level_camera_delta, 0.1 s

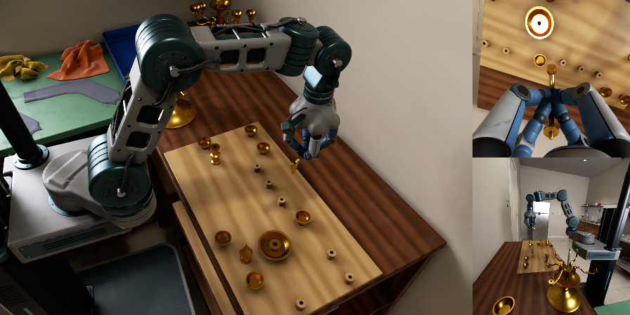R 164 607 603, 0 100 0, -1 0 100, 1, tips 0 -10 155, 10 0 155, 0 10 155, -10 0 155. Base. Camera 853, -1 72 69, 100 1 0

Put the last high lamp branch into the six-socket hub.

R462493544500486501499t500526481i464500469m500464469r537500468 B500500500
